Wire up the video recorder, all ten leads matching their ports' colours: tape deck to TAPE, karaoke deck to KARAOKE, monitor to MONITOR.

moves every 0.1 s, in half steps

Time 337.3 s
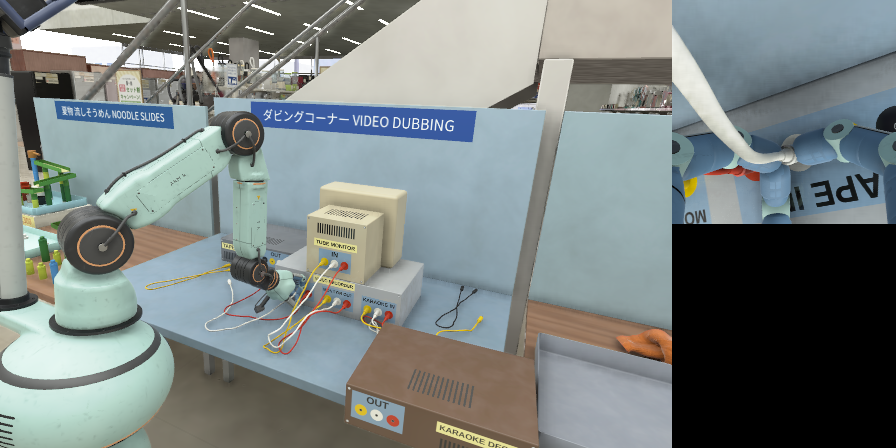C518 R476647534546560566469441575006t500490630i513507633m492498630e443524493

R510498520504500499500
R512498523
R511498519
R508498514m514498490
R504498509t500507497i485493489m509501494
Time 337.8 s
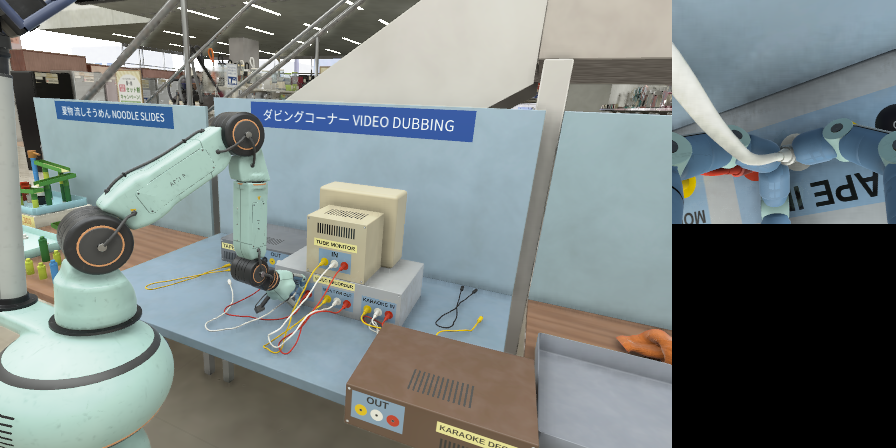C518 R476647534546559567469440574007t500489630i514506633m492498629e443524493

R504498505t500498501i495499496m498507500
R502498503t500491503i503503499m491511503
R500496500t500490503i505504500m489512504
R499494496t500490503i505504500m491508503
R501486492t500494502i503502501m493507503
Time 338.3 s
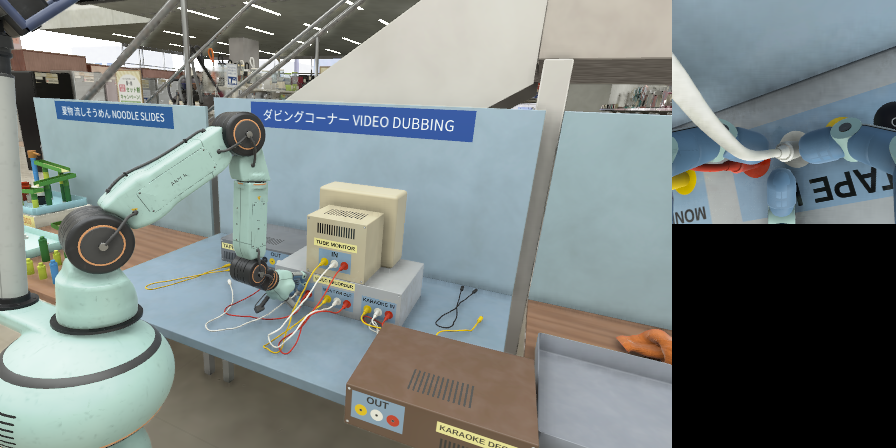C518 R476646533546558567469440573022t500480632i517510632m485507631e443524492

R503476490494508509500t500496501m494506502
R505468489487516519500m496504502
R502462489483520525500t500499500i499500500m498502501
R499462488483524527500m499501501
R495464489482528530500t500501500m501499500
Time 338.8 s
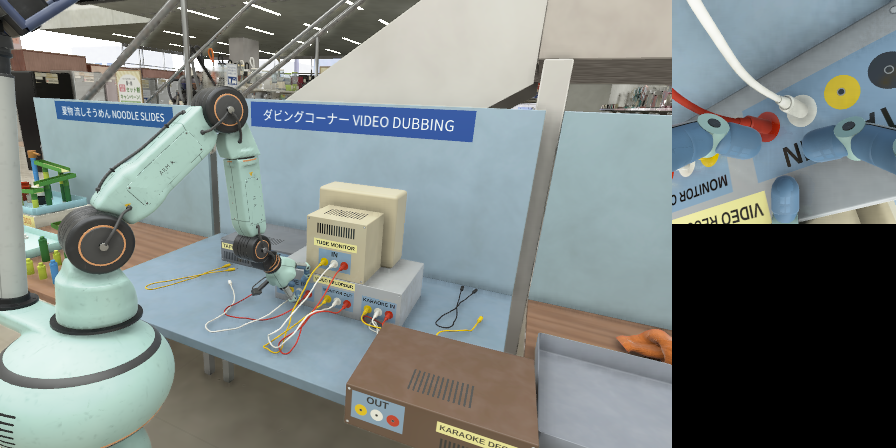C518 R477638530544572554491444582029t500476633i518510633m480512633e433509487

R491466491482528530500t500503500
R492470493481528529500t500503499m502498499
R495476494483526525500
R498486497491516514500
hold
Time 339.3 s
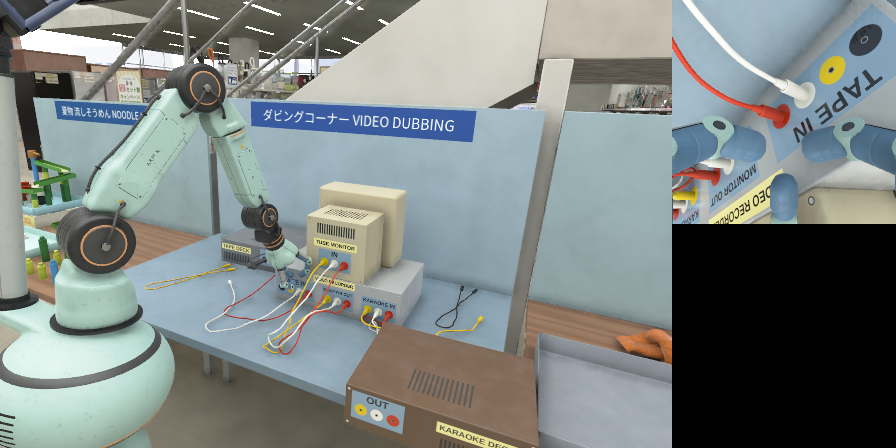C518 R475632528536587534522457588025t500479633i518510633m482511633e423500482

R500500500
hold
R497498502
R481488511500494500500
R463476524500484497500
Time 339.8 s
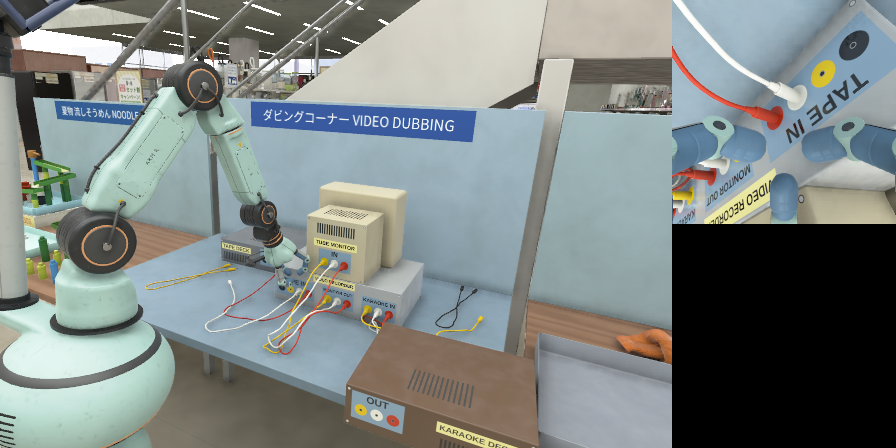C518 R473631529535587534520458588025t500479632i518510633m482510633e422499482

R437476543499472496500
R416486559496464495500
R406502564495460494500
R404514565494456495500
R404518565490454497500
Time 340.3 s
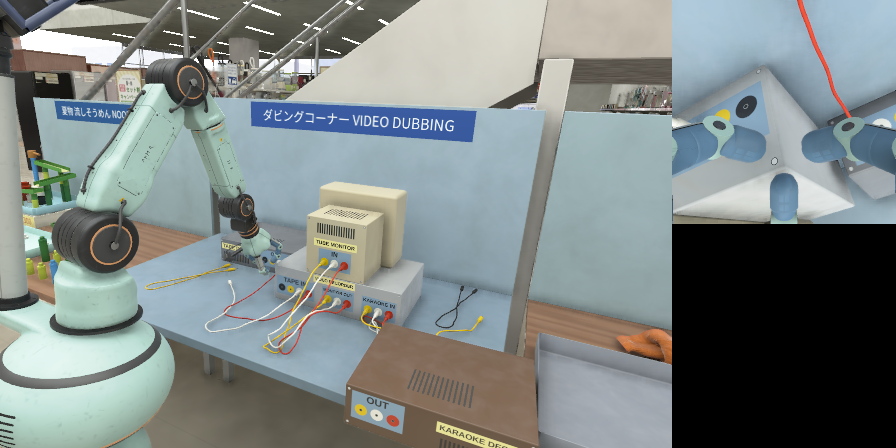C518 R449629545526587541484462591025t500479632i518510633m482510633e412497486

R408516564487456499500
R411516565477458502500
R416516561468460506500
R413520561463460507500
R409528562464460509500
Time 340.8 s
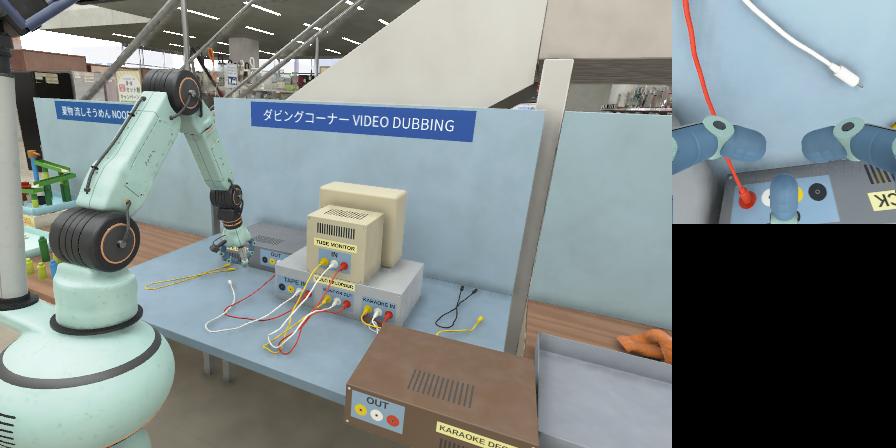C518 R425634561509597523450484585025t500479632i518510633m482510632e405502497

R419546559465464510500
R434562548465468510500
R460564529474478509500
R482556513485490506500
R495532504492496503500
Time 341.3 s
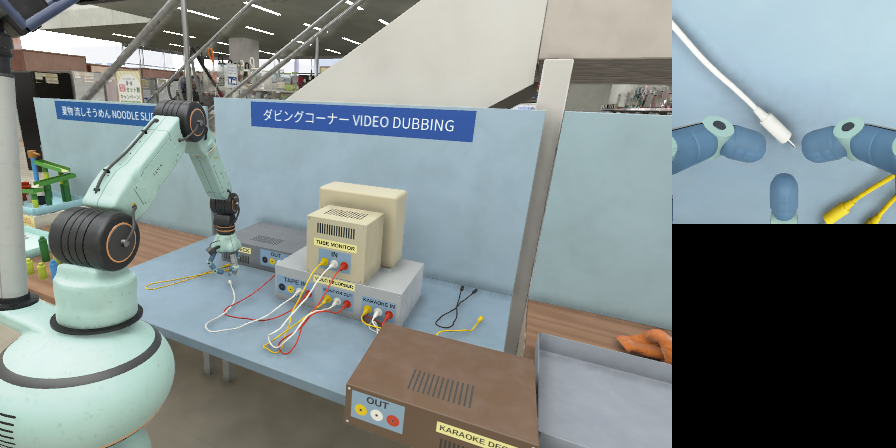C518 R412648569500600501434499575025t500479632i518510633m482510633e402519514

R500510500
hold
hold
R512516493502504499500
R522532489502508499500
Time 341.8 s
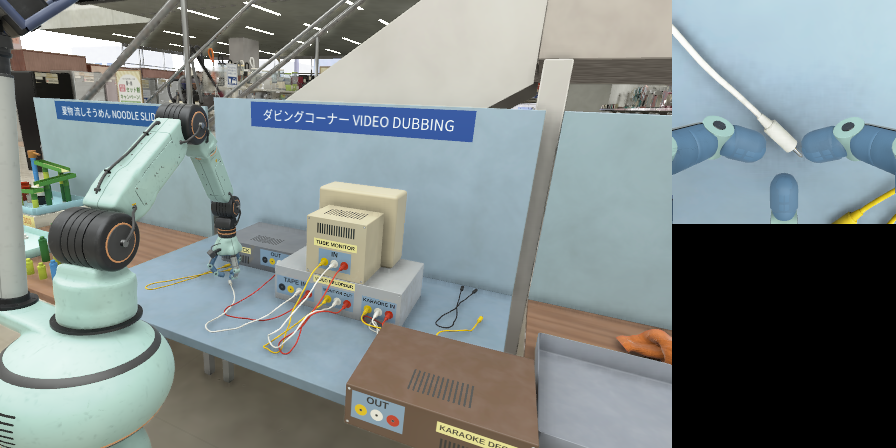C518 R413651569500600500435500576025t500479632i518510633m482510633e403521516

R516536491
R506532495
R502526499
R500520500
hold
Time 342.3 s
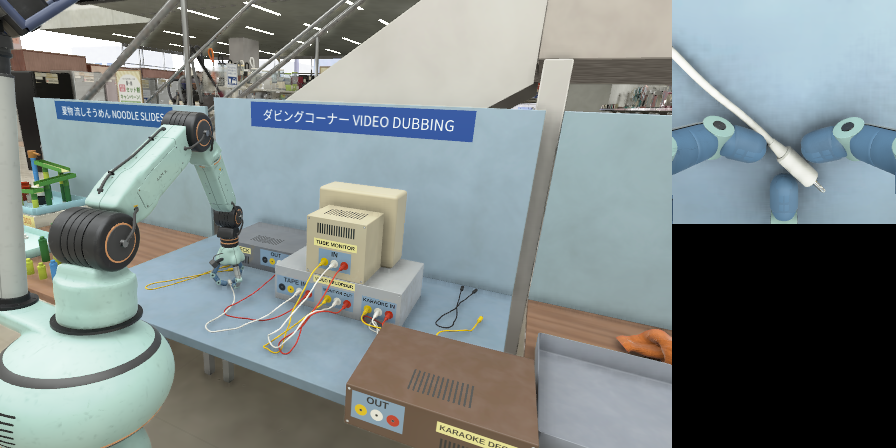C518 R415658568500600500436500577025t500479632i517510632m482510632e405526518

R500504500
Rt500504501i496498501m504498501
hold
Ri496498500
Rt500504500i496497500m504498500
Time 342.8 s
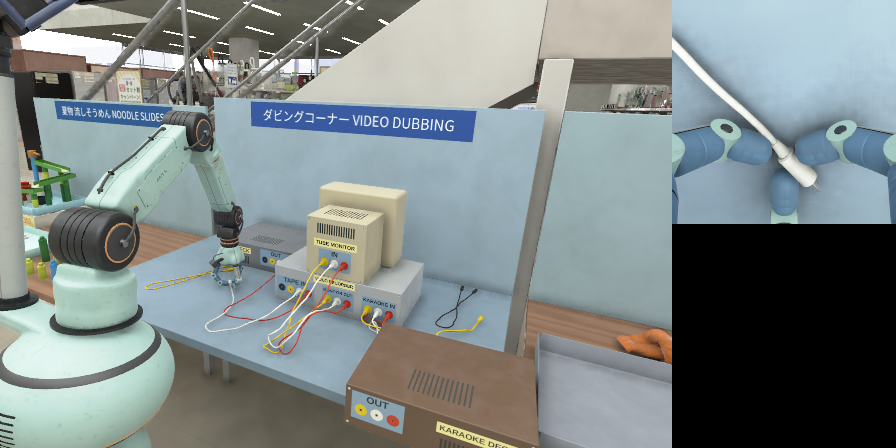C518 R415658568500600501436500577017t500483633i514508632m486508632e405526518

Ri496497500m504497500
Rt500499500i500499500m500499500
Rt500503498i495497497m505497497
Rt500507496i490494494m510495494
Rt500509495i488493492m512494492
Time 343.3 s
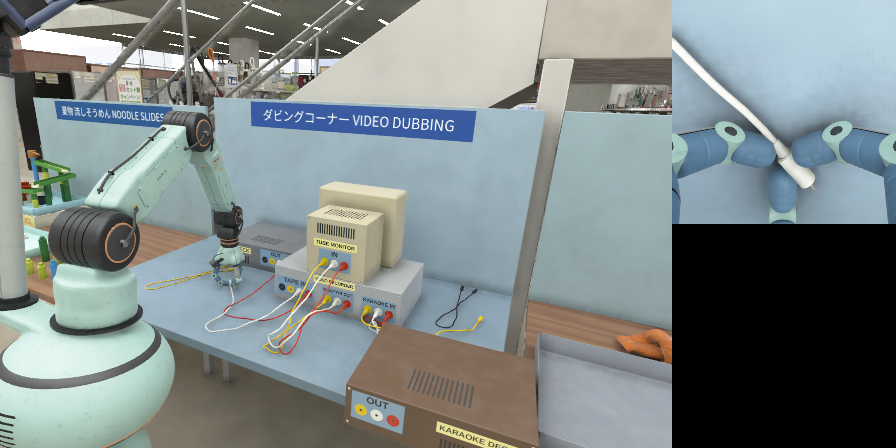C518 R415658568500600501436500577012t500486632i512507632m488506632e405526518

hold
Ri488493492m511495493
hold
Rt500506497
hold
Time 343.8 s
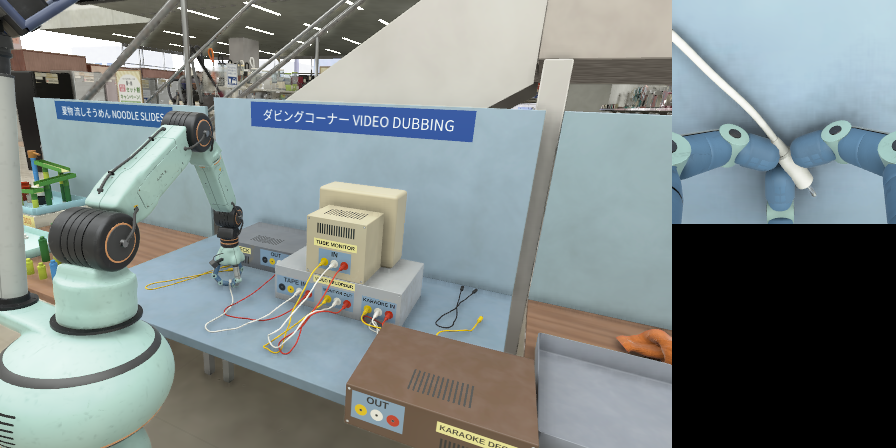C518 R415658568500600501436499577008t500488630i512506631m489503631e405526518

R500496497
R500486497
R500466500503502500500i487494492
R503450500508508504500
R508438501520518507500
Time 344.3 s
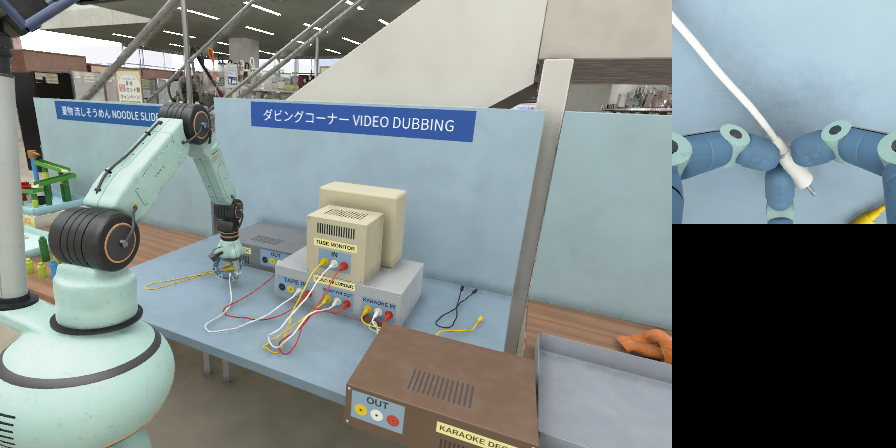C518 R415650568498600505440495580008t500489631i512506632m489503631e404521515

R517436503531530509500
R528450504534534510500
R536466508535534507500
R545478511530536500500
R555486514525540490500
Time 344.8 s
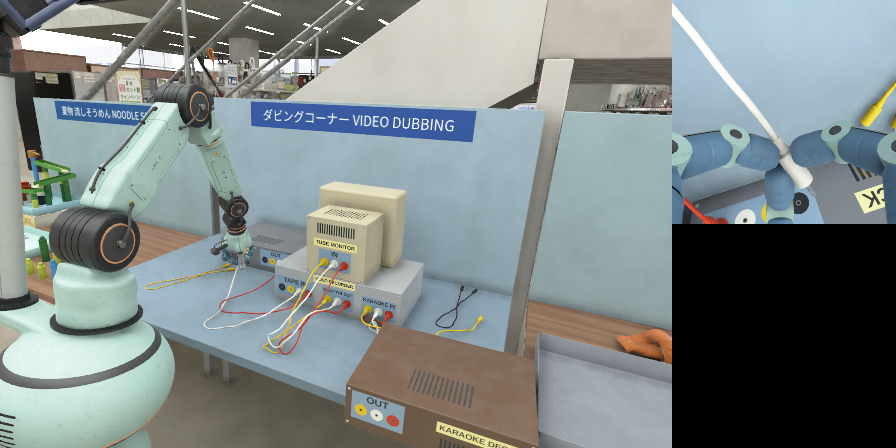C518 R425639571501594535468467589008t500489631i512506632m489503631e408509504

R559494516520544483500
R559500519520544480500
R554502523519540481500
R543506518511532482500
R534508512501526482500
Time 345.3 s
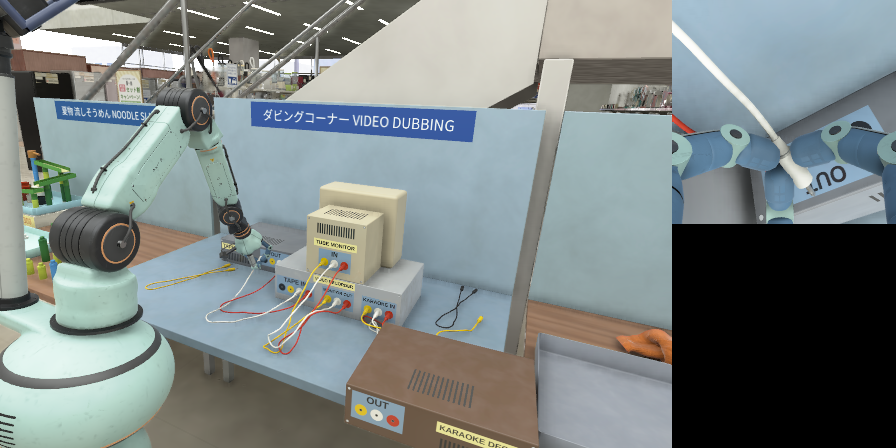C518 R440639576530585543493457590008t500489631i512506632m489503631e408512506

R531510512497524482500
R531522515494528482500
R529538523493532480500
R526548528494530485500
R518546531495522489500
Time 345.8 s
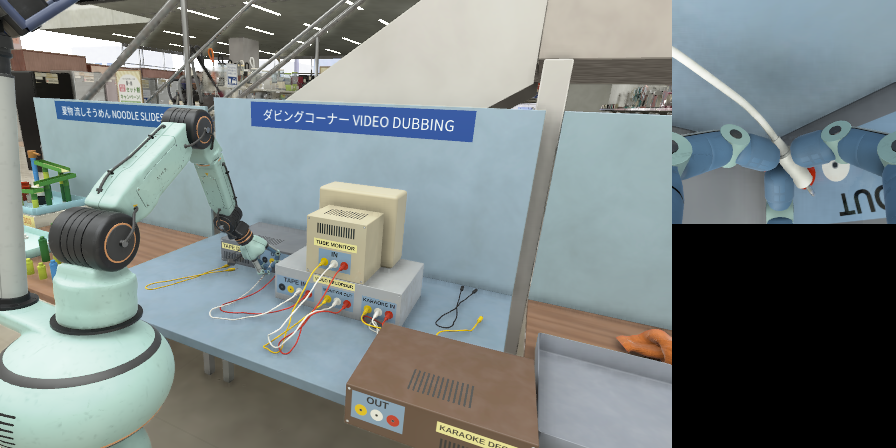C518 R448648581552581527511462592008t500489631i512506632m489503631e406524517

R512534526498514494500
R507522517
R504514509
hold
hold
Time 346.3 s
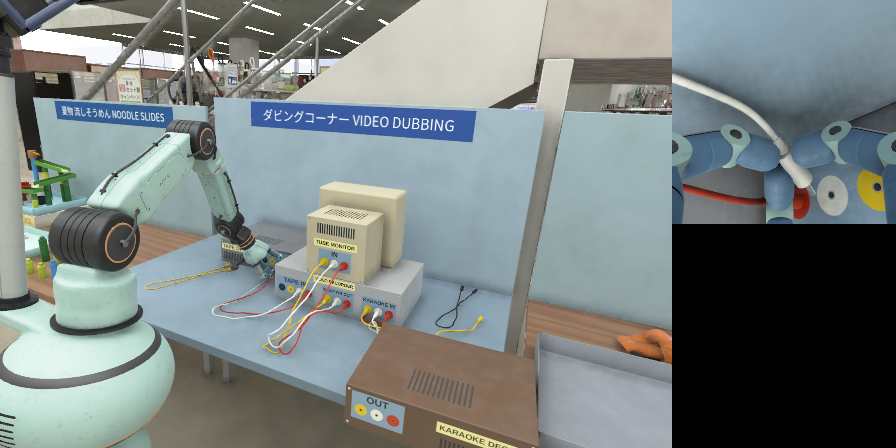C518 R450653585554580525514462592008t500489631i512506632m490503631e405531521

hold
R498498511497502500500
R498498521i488492491m510499494
R505500521m510501495
R516500515
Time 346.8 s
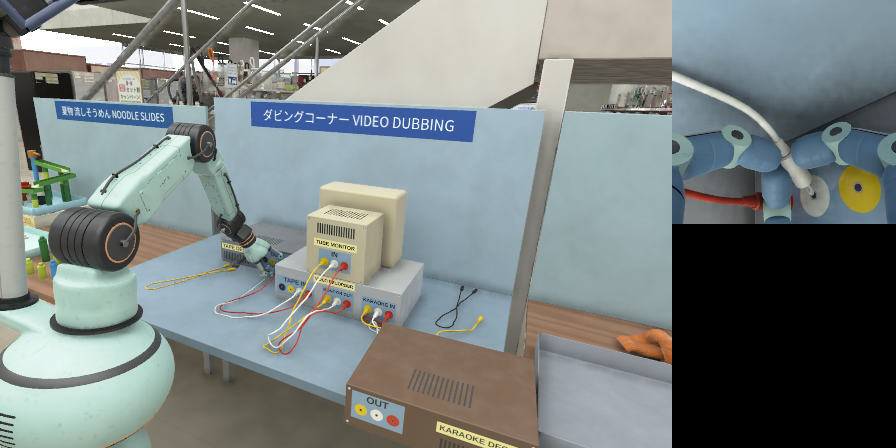C518 R450652588555580523515464592006t500489631i512507632m490500630e405533522

R513500508i488491492
Rt500505496m510502495
hold
hold
R502498503502494499500
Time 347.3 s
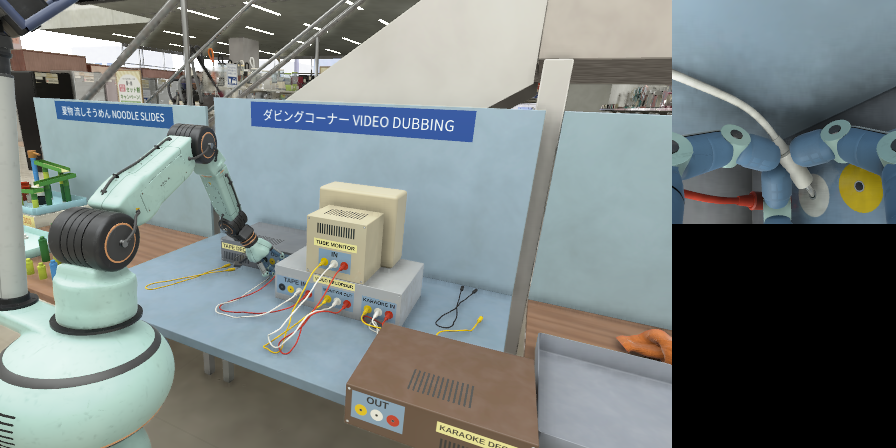C518 R451652589555580524514463592006t500489631i512506632m491500630e406534522

R503494500505486496500
R503490498511480492500
R502488499516476491500t500506496m510504496
R502488499517472490500
R503486498517472490500
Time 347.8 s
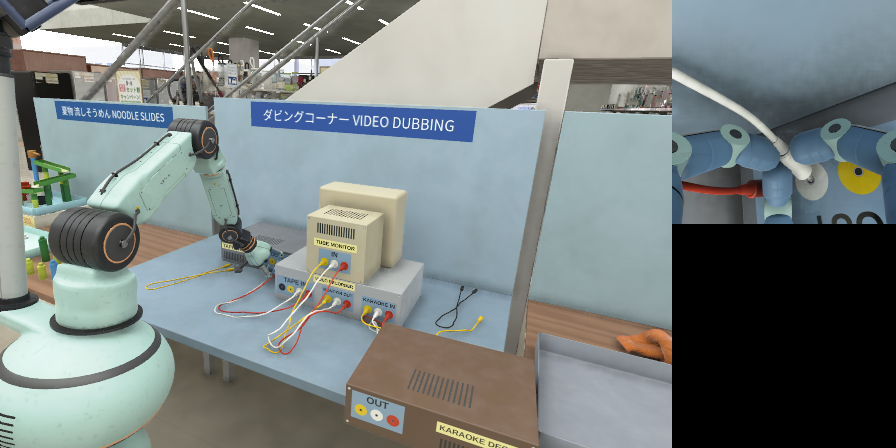C518 R452651588554572543492453588007t500489631i513506633m491501631e407530520

R504484499519472491500
R504484502519472491500t500507496i485493490m510499492
R505484504520472490500
R505486506519474491500
R504490505512484496500
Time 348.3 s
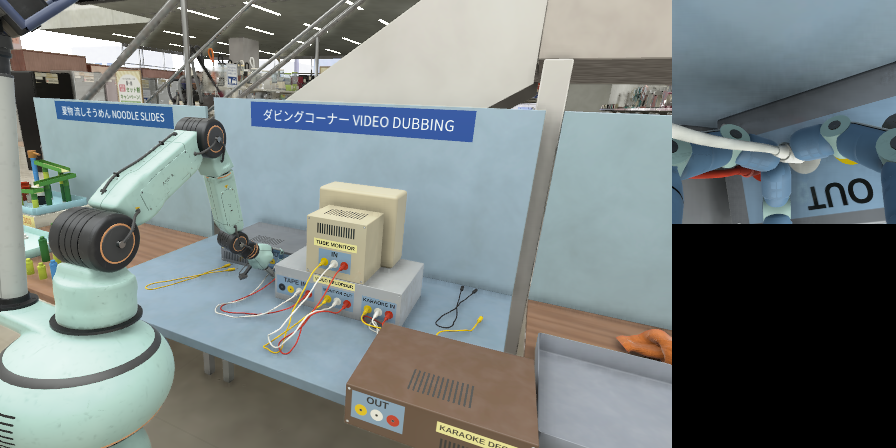C518 R453647588546560565469442575007t500489631i515504634m492499630e413529517

R502494506506494498500
hold
hold
R500496507t500509495i481493487m512499492
R499494508t500511493i478491483m514497489
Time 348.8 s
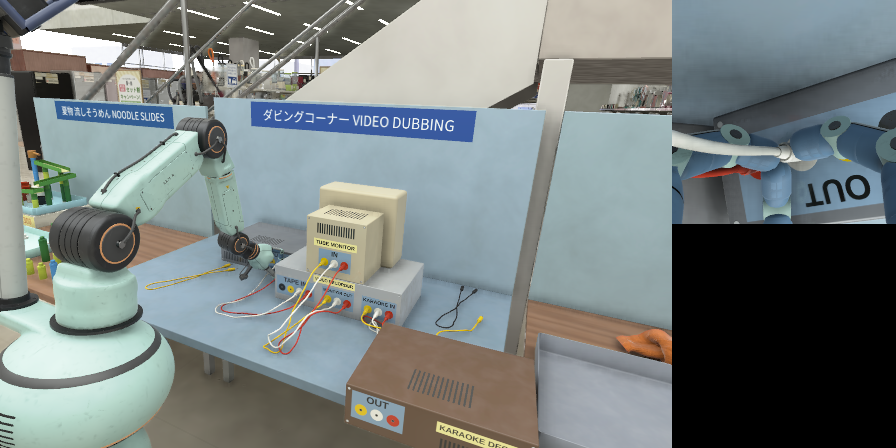C518 R452647588546559566468442574007t500489631i514505634m492499630e414529517

R501494512m515497489
R505496514t500511493
R507496517
R509496519
hold
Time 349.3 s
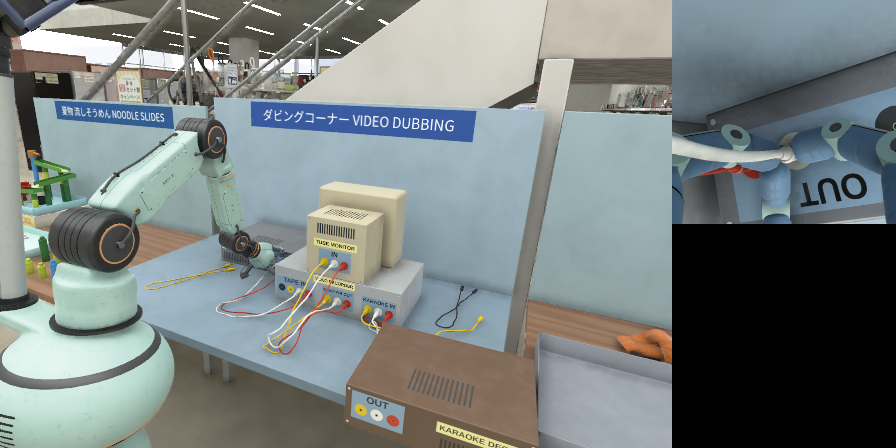C518 R453646590546559566468442574007t500489631i514506634m492499629e414530517

hold
R509498519
R510496525503498500500
R510496520
R507496512m514498490
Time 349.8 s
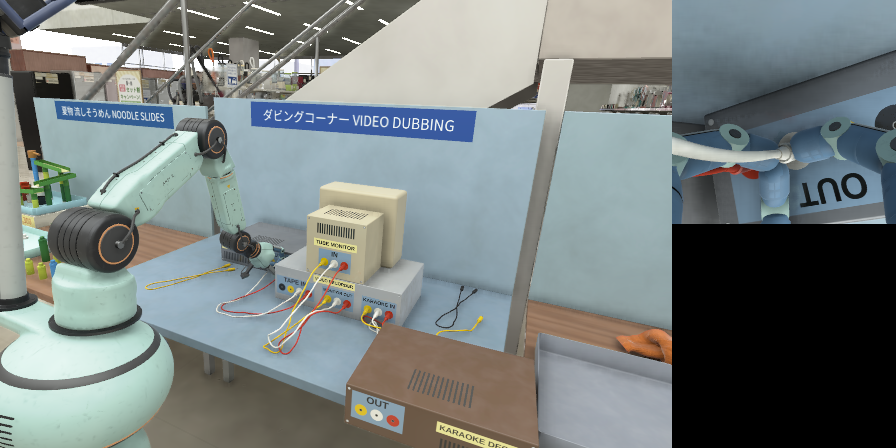C518 R453646590545559567467441574007t500488630i514505633m492498629e414530517

R503498508t500507496i484494489m509501494
R502498503t500498500i495500495m499506500
R501498502t500492502i503505499m491511503
R500496497t500491503i504505499m489512504
R500492493t500491503i505505500m491508503
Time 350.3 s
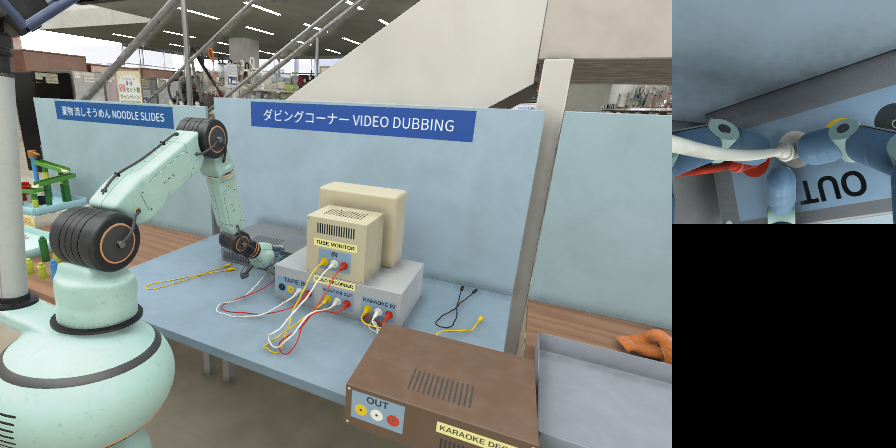C518 R453646590545559567467441574019t500481632i516509632m486506631e414529517

R501484492500502500500t500494501i503502500m492507503
R505470489495512506500m494506502
R507458485487522517500m495505502
R500454480484530529500i499500500m499501501
R491454477487534539500t500501500m502498500
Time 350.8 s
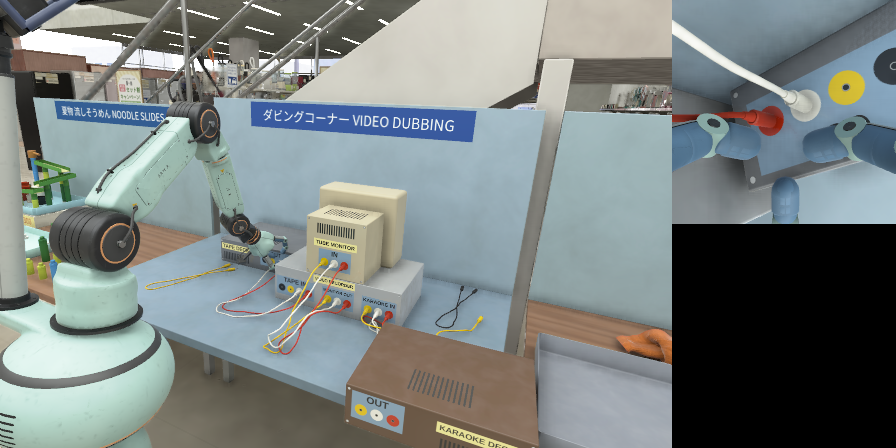C518 R453637585546571554490444582030t500476633i518511632m480513633e411519512

R487462479495532544500t500502500
R489472485499526543500t500503499
R497484492500516527500
R499494498
Rt500501500
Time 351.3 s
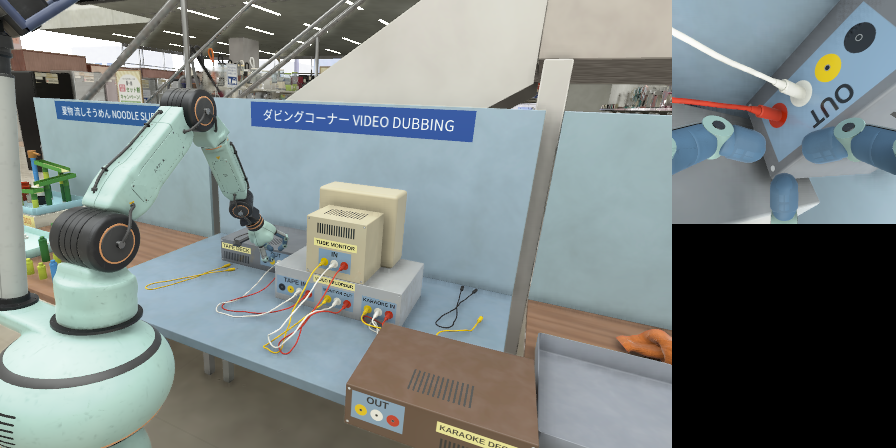C518 R451632582535581547517446582026t500479632i518511632m482511633e411512505

hold
R497500500501500502500
R485504503503500510500
R469508508504502519500
R452510515504504529500
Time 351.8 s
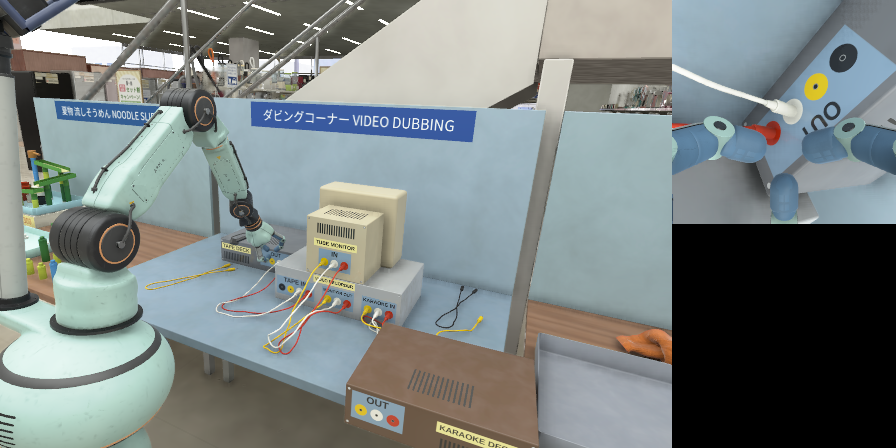C518 R446633584527583548524446581025t500480632i518511632m482511633e411512505

R441510521504508539500
R444508519500510540500
R452506515494510536500
R453506514488510534500
R449508518485514533500
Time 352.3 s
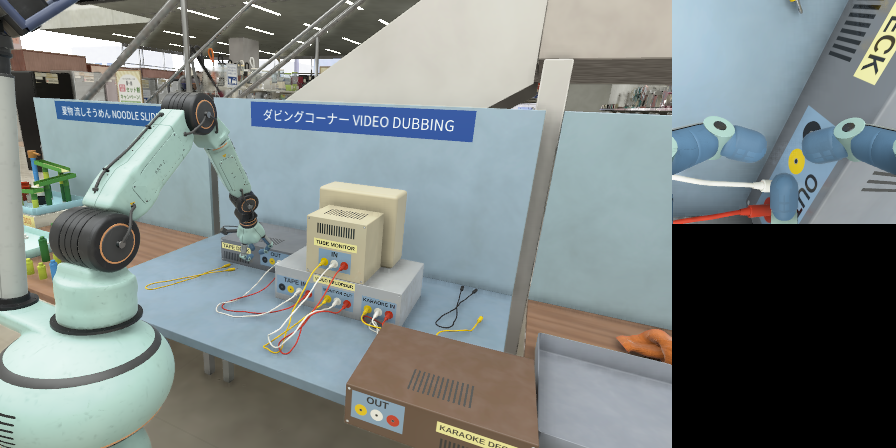C518 R431636588502591542547462580025t500480632i518511632m482511633e410514507

R445508520481516531500
R444508519474516526500
R443508520470516517500
R440512519469518508500
R440522519468520501500
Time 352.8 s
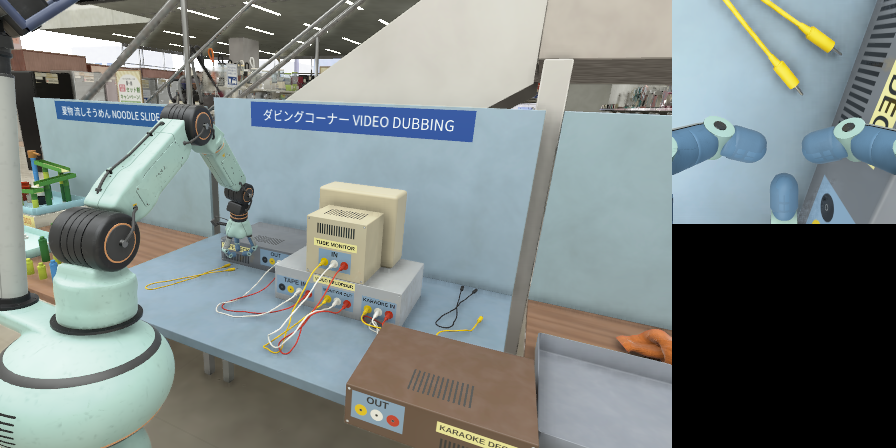C518 R415639592492598519564491576025t500480632i517511632m482511633e406521515

R443536520468520494500
R457546516472518488500
R479548508480514490500
R494536502491510494500
R499516498496504498500
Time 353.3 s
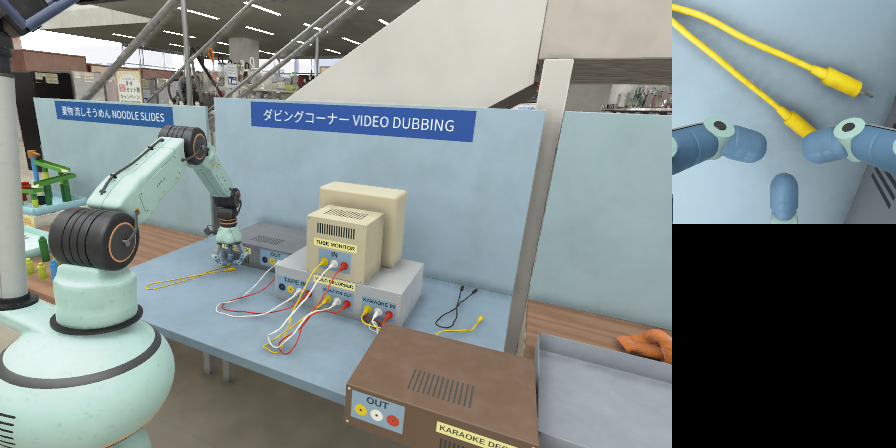C518 R407649594500600500573500568025t500480632i517511632m482511633e399535525

R500502500
hold
hold
R495512504500484500500
R492526506500470500500
R494530505500476500500
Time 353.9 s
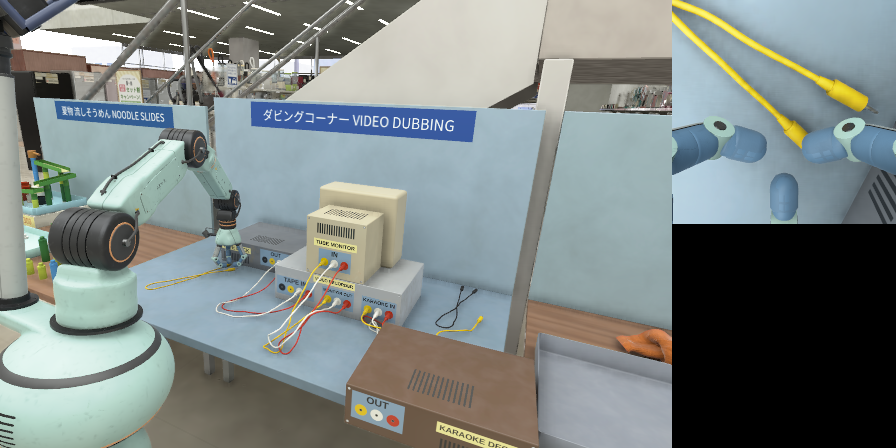C518 R406652595500600500565500576025t500480632i517511632m482511633e398538526

R500526503
R502520496
R502512493
R503506490
R505506486
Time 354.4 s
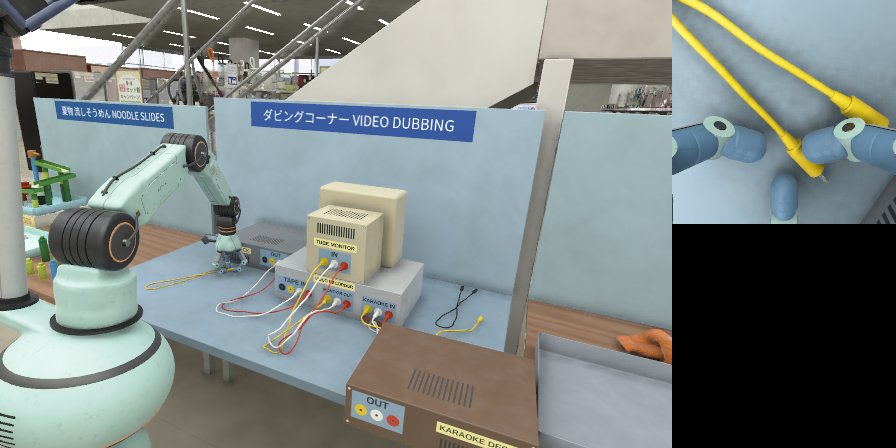C518 R407657594500600500562500578025t500480632i518511632m482511633e398540527

R505504484
R505504484
R507502485
R505498486
R501486494
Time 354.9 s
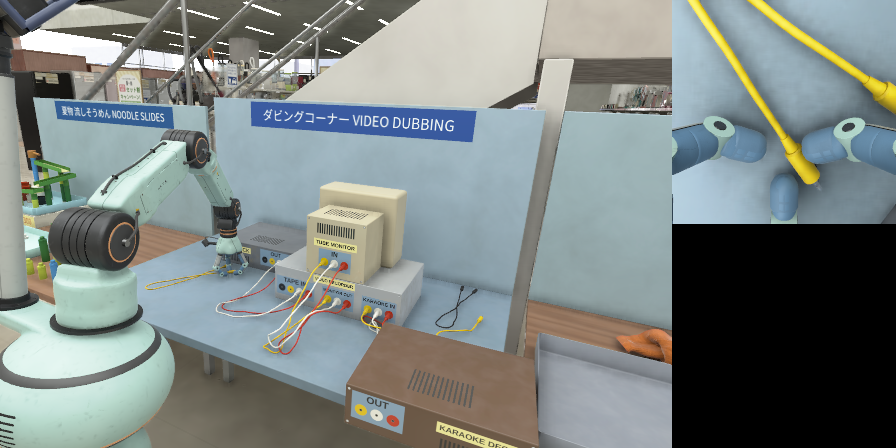C518 R408657590500600500562500578025t500480632i517511632m482511633e400538526

R498474501500502500500
R498472507500514500500
R497476510500526500500
R498478511500530500500
R500482510500530500500
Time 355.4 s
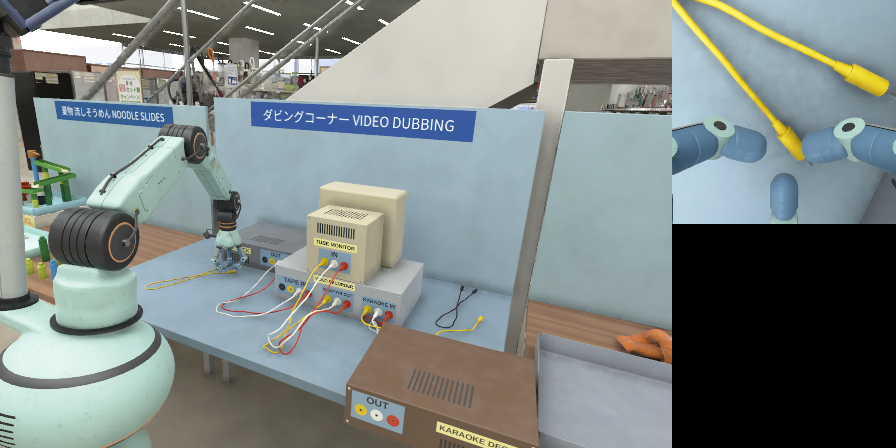C518 R408651591500600500574500568025t500480632i517511632m482511633e399534524

R501490504500520500500
R500496503
hold
hold
R501516494
